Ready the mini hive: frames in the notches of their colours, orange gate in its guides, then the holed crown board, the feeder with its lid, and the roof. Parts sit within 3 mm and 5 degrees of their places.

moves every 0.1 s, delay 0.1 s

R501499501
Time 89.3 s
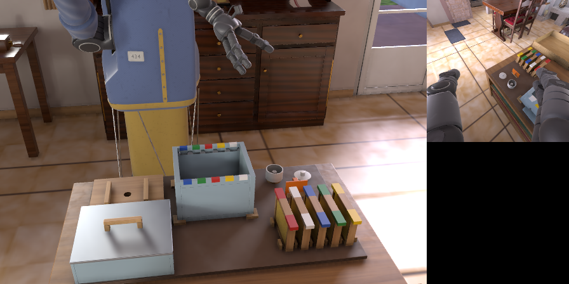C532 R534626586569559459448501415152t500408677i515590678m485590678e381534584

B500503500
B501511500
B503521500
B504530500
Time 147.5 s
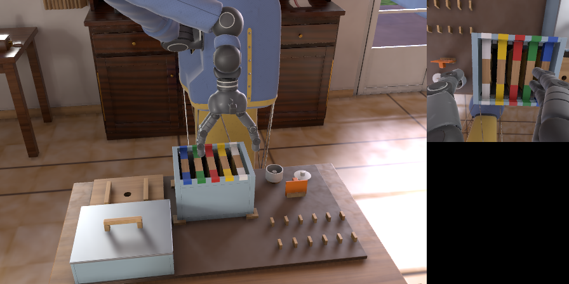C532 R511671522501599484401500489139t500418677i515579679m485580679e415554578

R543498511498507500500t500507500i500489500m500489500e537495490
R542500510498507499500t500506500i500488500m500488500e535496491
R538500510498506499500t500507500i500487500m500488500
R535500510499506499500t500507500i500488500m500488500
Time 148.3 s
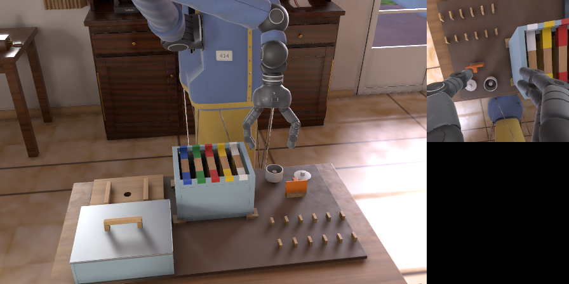C532 R543671528499598479400501509093t500436677i515552678m485553678e444552571

R523506507499504500500t500510500i500488500m500488500
R521508506499504500500t500510500i500488500m500488500
R519509505499503499500t500511500i500488500m500488500
R517509504499502499500t500511500i500488500m500488500
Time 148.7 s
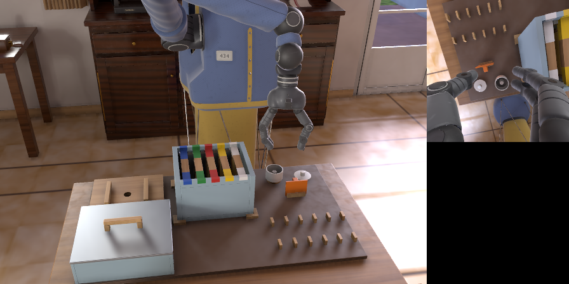C532 R554674531498597478401501516068t500448677i515538678m485538678e455553569

R514509504499502500500t500512500i500495500m500494500
R512510504499502500500t500512500i500495500m500495500
R511511504499502499500t500513500i500497500m500496500
R509511503499502499500t500509500i500499500m500499500
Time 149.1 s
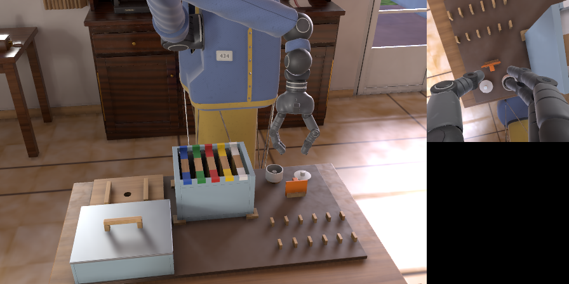C532 R560679532497597477402502519044t500462677i515528678m485528678e462555566

R507510503t500503499i500496499m500496499
R506509503500501500500t500504500i500499500m500499500
R506509502t500503499i500498500m500498500
R505509501500501500500t500506498i500497499m500497499
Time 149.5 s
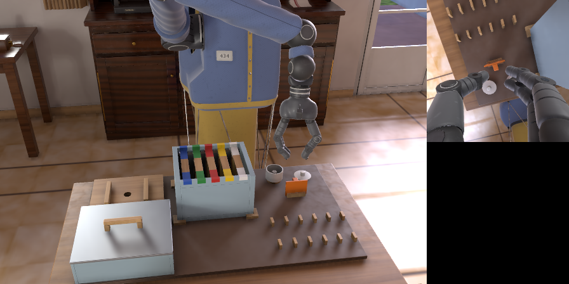C532 R563684533498597476402503521033t500470677i515525678m485525678e465558564

R503508501t500501500i500499500m500499500e506504498
R503507502t500501500i500501500m500501500e505504498
R503506502499500500500t500499501
R503507502
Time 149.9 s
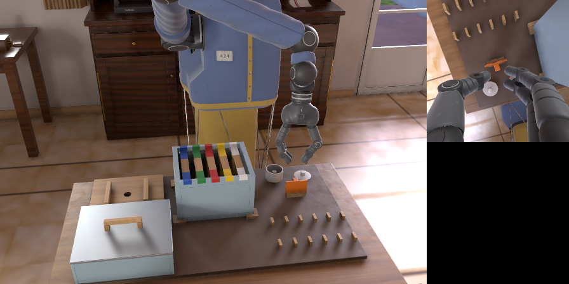C532 R565688533497597476403503522027t500473676i515523678m485524678e468560563

R502506501500501500500
R501505501
R501505501
R501505501
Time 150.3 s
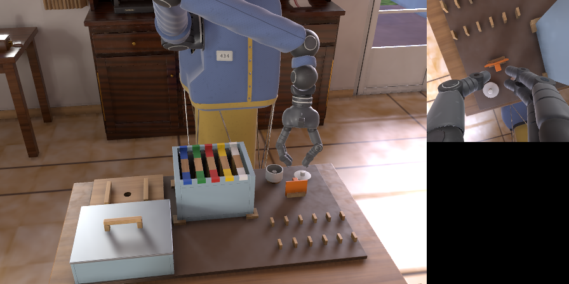C532 R565691533497597476403503523029t500473676i515525678m485525678e469562562

R501504501
R501504501
R501503501
R501502501
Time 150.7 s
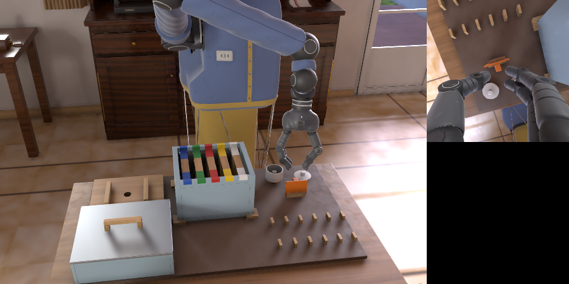C532 R565694533497597476403503523029t500473676i515525678m485525678e470564561

R501502501
R501502502
R500502501
R500502501
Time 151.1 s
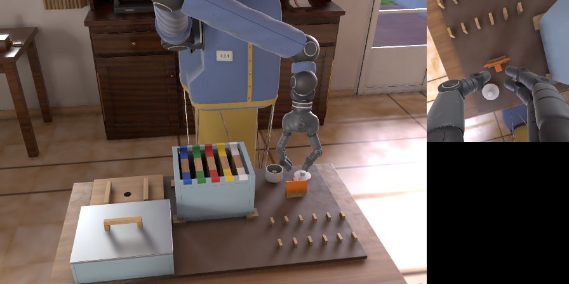C532 R565695533497597476403503523029t500473676i515525678m485525678e470565561

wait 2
R501499501
hold
R501500501t500504500i500497500m500497500
R500506500499501500500t500502500i500499500m500499500
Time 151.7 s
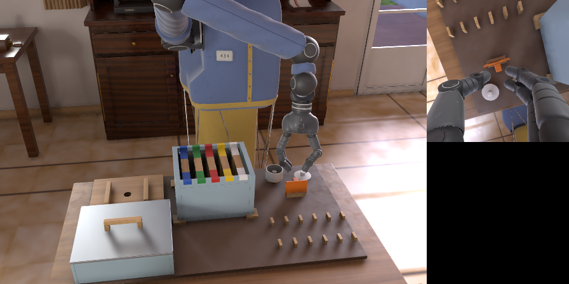C532 R565696533497597476403503523029t500473676i515525678m485525678e470565561

R500513499499502500500t500505498i500497499m500497499
R500517498499502500500t500501500i500501500m500500501
R500518498t500503500i500498500m500498500
R501515499499501500500t500500501i500499501
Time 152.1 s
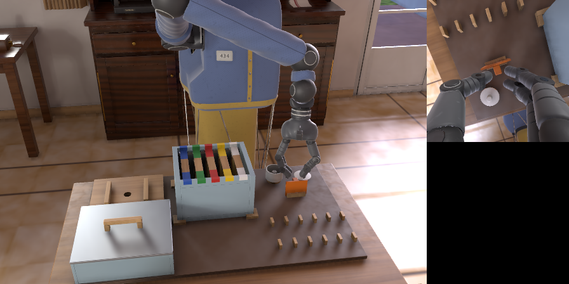C532 R565702532497597475403503525023t500477675i515523677m485523677e472569559

R501511501t500501500i500499500e504507497
Ri500499500m500499500
Rt500502500m500498500
R501499501t500505499i500497499m500496499
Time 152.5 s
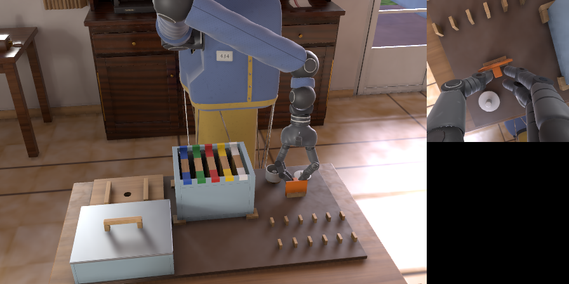C532 R565707532496597474404503526021t500478676i515522678m485521678e473571558

Rt500504500i500496500m500496500
Rt500503501m500496501
Rt500503501i500497501m500497501
Rt500504500i500496500m500496500
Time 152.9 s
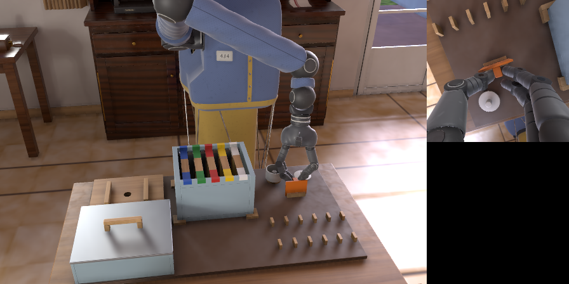C532 R565707532496597475404503526013t500482676i515518678m485517678e473571558

Rt500505500i500496500m500494500
Rt500499500i500499500
Rt500499500m500495500
R500499501m500494500
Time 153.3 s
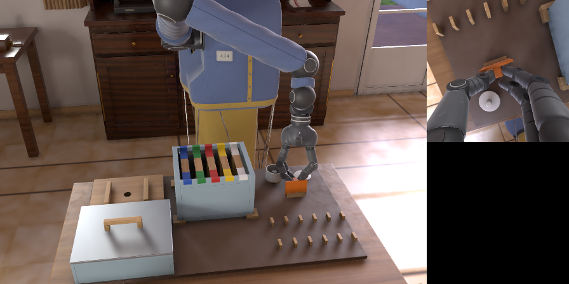C532 R565707532496597474404503526008t500483677i515517678m485512678e473571558

Rt500504499i500498499m500499499
Rt500507497i500495498m500498498
Rt500509497i500494498m500498498
hold
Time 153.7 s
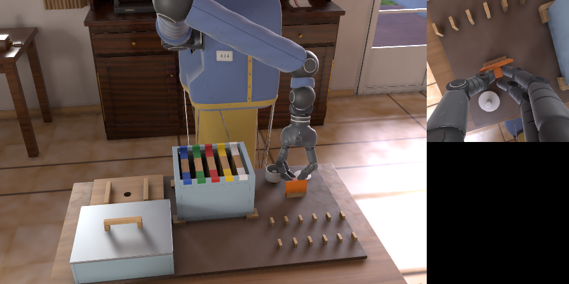C532 R565707532496597474404503526005t500485676i515516678m485508677e473571558

hold
Rt500506498i500493498
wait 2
R501492502t500507497i500492497m500499499
R500484502m500498499
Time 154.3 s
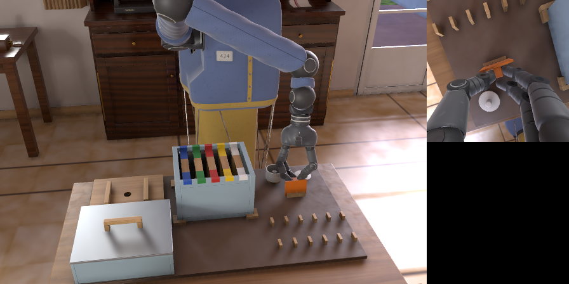C532 R565707532496597474404503526003t500486676i515517678m485507676e473571558

R500477503
R498473505500500499500
R489470512
R479472521501500499500
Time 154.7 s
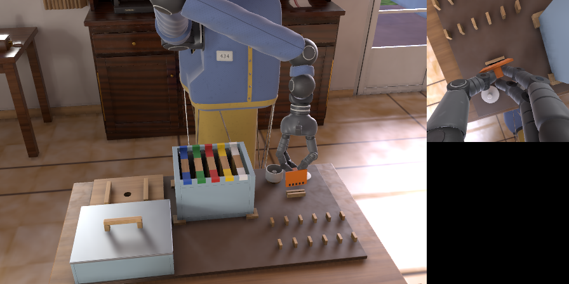C532 R564696533497597474404505526002t500486676i515517678m485505675e470566560

R472482529501500498500e465486508
R466493534501500498500e463491506
R464499535502500499500e462497504
R462501534502500499500e461499504
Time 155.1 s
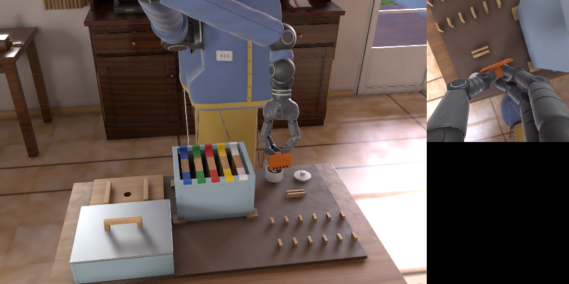C532 R550690547500597475404507526002t500486676i515517678m485505675e455559564

R460501531e458500505
R458500527501500499500e454502507
R455500521502500499500e448505508
R453500514502500499500e443507510
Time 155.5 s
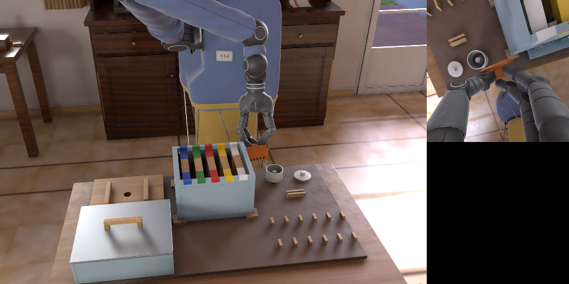C532 R532691559503597476404509526002t500486676i515517678m485505675e437559567

R452501504502500498500e439511514
R452501495e437515515
R457500490501500499500e444516516
R463501487e451515516
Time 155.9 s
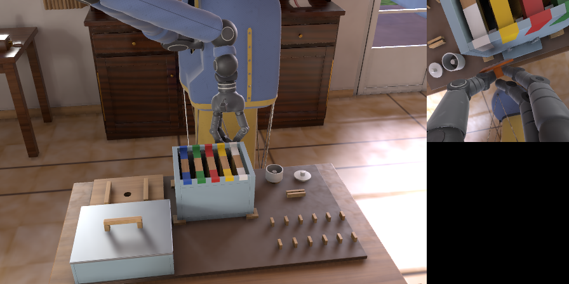C532 R513691561506597478404512526002t500486676i515517678m485505675e411563574

R469500487501500500500e460514515
R473500488e466513513
R479499491e473511510
R485499494e481508507
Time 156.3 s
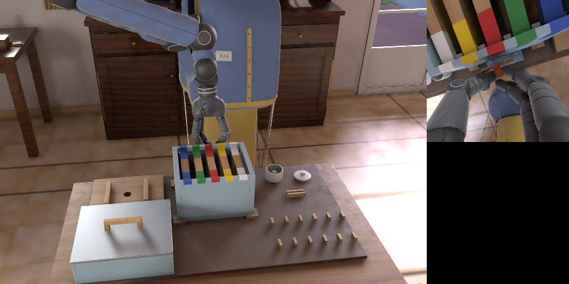C532 R497692554507598479404513526002t500486676i515517678m485505675e392568581

R492500497e489505504
Re494503502
hold
hold
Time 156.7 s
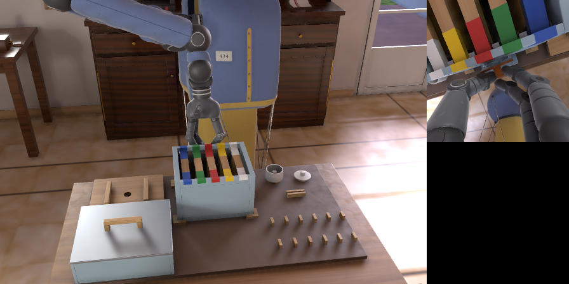C532 R493693553507598479404512526002t500486676i515517678m485505675e388570583

R502498500500501501500
R503498498500504502500
R504499497500505503500t500505498i500491496
R504500497
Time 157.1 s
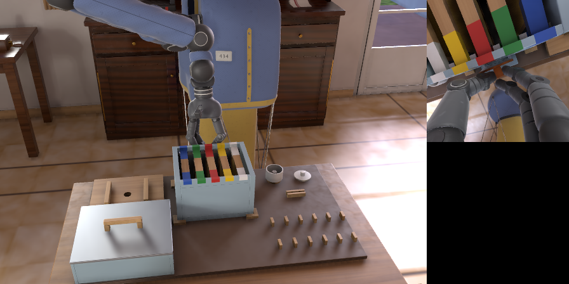C532 R494692552504598479405510530002t500486676i515517678m485505675e390569582

R502501497
R500501498
R500502499
R501503500
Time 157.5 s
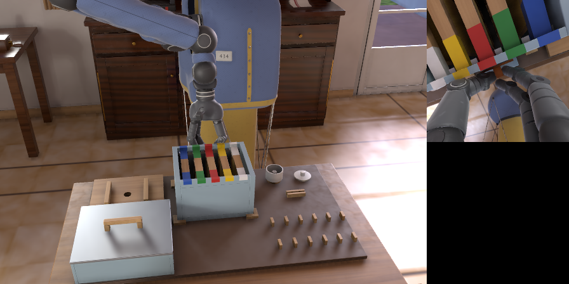C532 R494693550503598479405509531002t500486676i515516678m485505675e393569580

R501503501
R500502501
R499501501
R500501501499500503500
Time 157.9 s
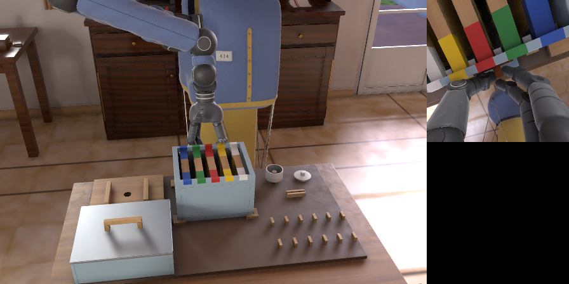C532 R494695550503598479405509531002t500486676i515516678m485505675e393570579

R503502501499500505500
R505503501499501506500
R504504502499501505500e521494491
R504504502499500504500
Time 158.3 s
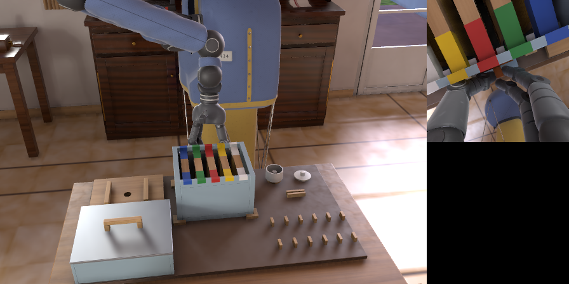C532 R495697550496598478405503532002t500486676i515516678m485505675e400568576

R503504502500500504500
R501505502500500503500
R501504501
R501504501
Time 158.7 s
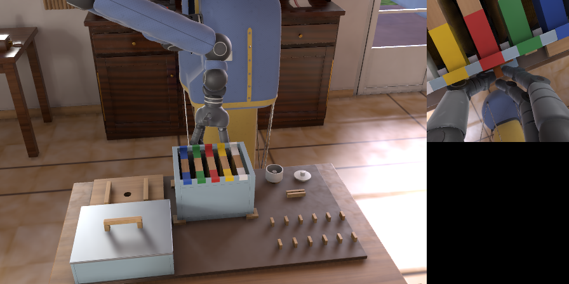C532 R495699551492597478405499532002t500486676i515516678m485505675e407566573

R501504501
R501504501
R501504501
R501504501
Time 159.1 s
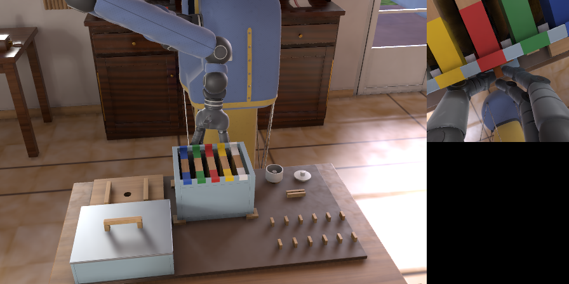C532 R495702551492597478405499531002t500486676i515516678m485505675e408568572

R501503501
hold
hold
R501499502498500499500t500503499i500493498m500501501
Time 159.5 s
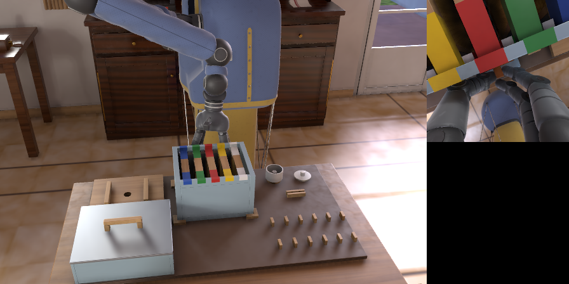C532 R495703551492597478405499531002t500486676i515517678m485505675e408569571

R500500502496500499500t500501499i500497499m500501500
R500500503495500500500t500499500i500501500
R501499504494500500500t500498500i500502500m500502500
R499493508t500497500i500504500m500503500e497494505
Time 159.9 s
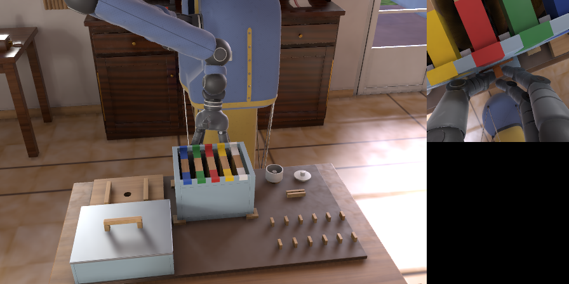C532 R495703551492596472405502532004t500485676i515518678m485506676e408569571

R496485512t500496500i500504500m500505500
R491476515t500489500i500511500m500516501
R487473515t500485500i500514500m500522502
R488477512500500500500i500510500m500519502
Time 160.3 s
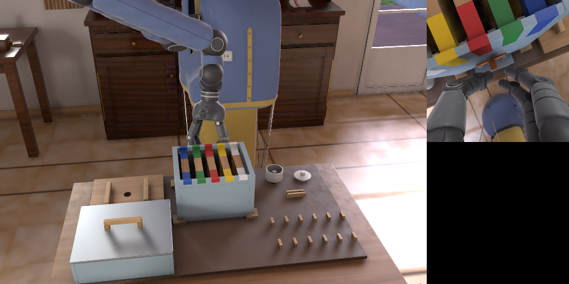C532 R492696556493595470405503531021t500477676i515525678m485516676e405564576

R491484509i500504500m500512501
R496491505t500497500e491496508
Re496498503
hold
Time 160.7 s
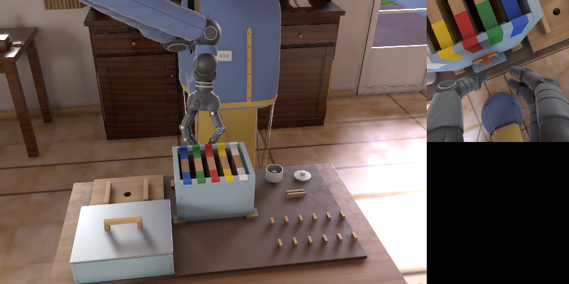C532 R489690559493595470405503531042t500467676i515532678m485531678e399560582

hold
R491499502500498500500t500495500i500505500m500505500
R480500503500496500500t500487500i500513500m500513500
R467500503500495501500t500479500i500521500m500521500
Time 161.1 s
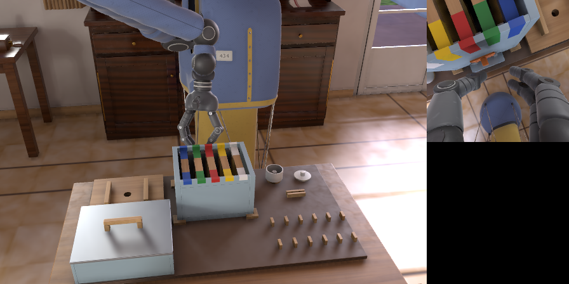C532 R486691559494595470404503529047t500464676i515534678m485534678e397561583

R458501501500493501500t500475500i500525500m500526500e445520529
R454501498500492501500t500474500i500527500m500527500e439526535
R452501494500491501500t500476500i500525500m500525500e439532539
R453501487500491502500t500485500
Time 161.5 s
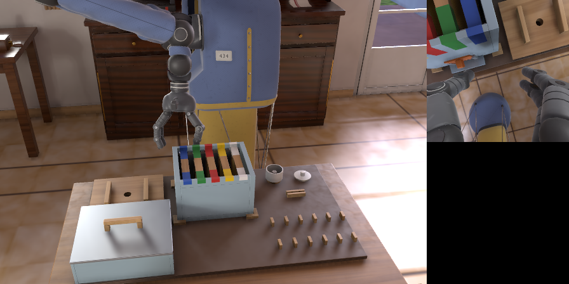C532 R470691559496595470402502520098t500439677i515559679m485559678e374569595

R454501481499492502500t500492500
R459501477499492502500
R465501475500493501500e469529527
R472501473500494501500e479520520
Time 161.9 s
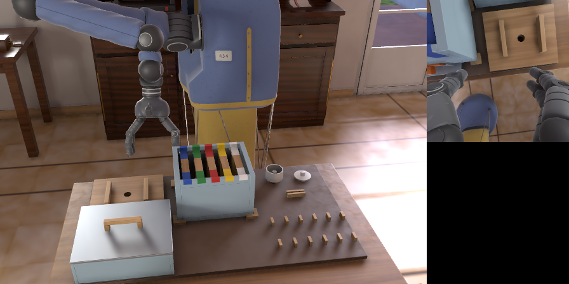C532 R447693550499595470400501505129t500424677i515575679m485575678e352585611

R477501474499495502500
R482501476500496502500
R486500477500496501500
R489500479500496500500
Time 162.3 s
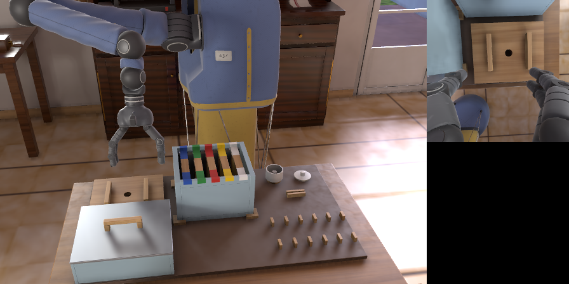C532 R438694540500596470400500498129t500423677i515575679m485575678e346591617

R490500481501497501500
R492501483501498501500
R495501485501498501500e501500497
R496501487501498500500e502500497
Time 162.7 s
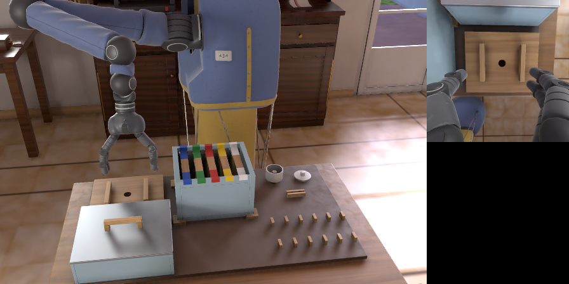C532 R433695530502596473400499492129t500423677i515575679m485575678e346593616

R496500489500498500500
R496502491
R497502492500499501500
R498502493500499501500
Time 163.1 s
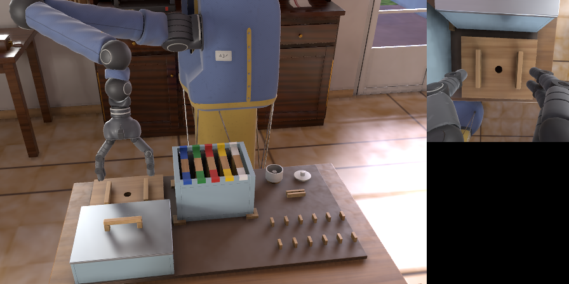C532 R431696525502596474401499489129t500423677i515575679m485575678e347593615

R499503494500499500500
R500503497500499500500
R500503499
R501503500
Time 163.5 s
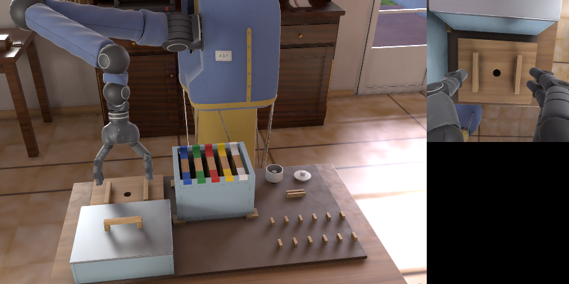C532 R430698522502597474401499488129t500423677i515575679m485575678e348593613

R501503500
hold
R501499501
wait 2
R501503501503500500500t500493500i500507500m500507500
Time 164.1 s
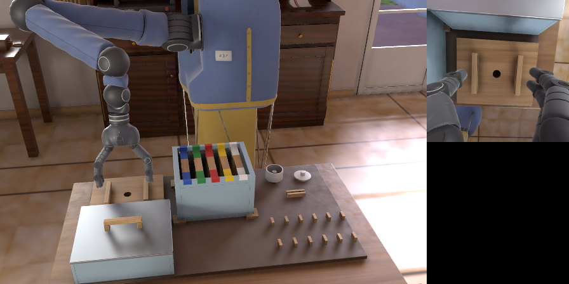C532 R430700522502597474401499488129t500423677i515575679m485575678e348594613

R502509501506500501500t500492500i500508500m500508500
R502512500507500502500
R502512501507500501500e512496485
R502511501507500501500
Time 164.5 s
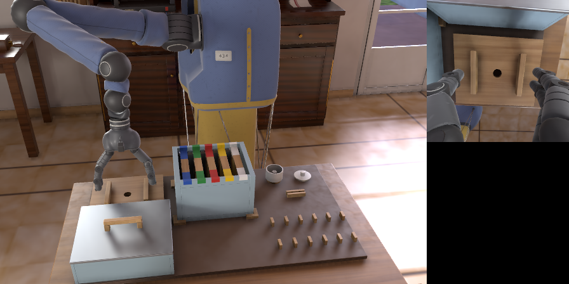C532 R430704522501598481401498488145t500416677i515583678m485583678e351593608

R501511501505500501500
R501510501503500500500
R501507501
R500504501
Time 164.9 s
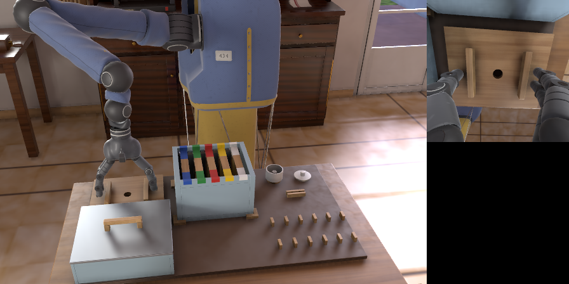C532 R430709522500599489401499488146t500415677i515584678m485584678e355592603

hold
hold
Rt500505500i500497500m500496500
R501498501t500513500i500489500m500488500
Rm500488500
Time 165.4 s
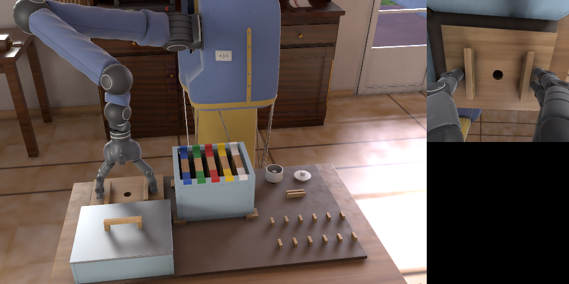C532 R430711522501599489401499487144t500416677i515583679m485583678e355593603

Rt500508500i500490500m500489500
Rt500499501i500499500m500498501
Rt500509503i500493502m500491502
Rt500520504i500487503m500485503
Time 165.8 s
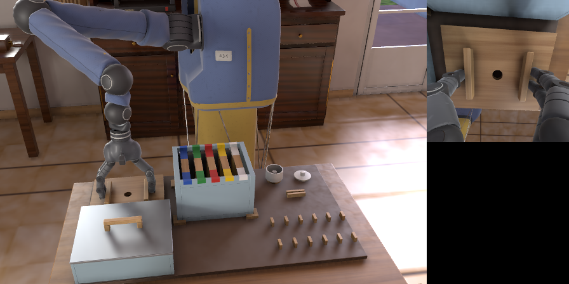C532 R430711522501599489401499487131t500422677i515575678m485575678e355593603

Rt500523504i500484503m500483503
Rt500525502i500482502m500480502
hold
R501499501500500501500
Ri500481502
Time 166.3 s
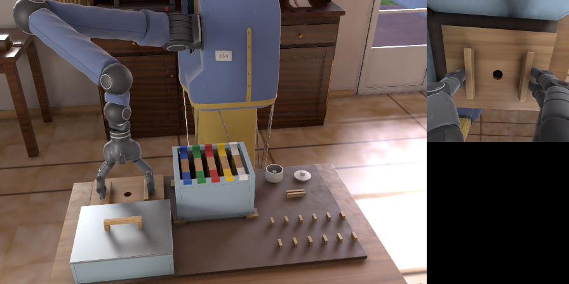C532 R430710522501599489401499487128t500424678i515574679m485574678e355593603

hold
hold
R501490501
R501480501
R502469501
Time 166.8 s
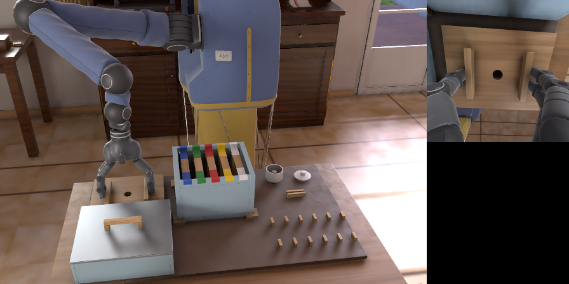C532 R430709522500599490401499487128t500424677i515574679m485574678e355593603

R502459502e501485507
R504451501e503480508
R507446501e505478507
R510446502e507479504
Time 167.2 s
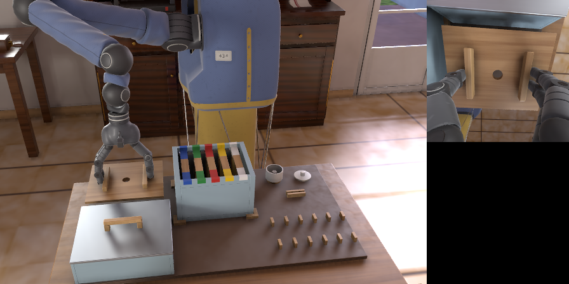C532 R431693522500599489401499487128t500424678i515574679m485574678e355586606

R514447502e510477502
R522451503e515473499
R530457504e522464499
R541470505e528466493
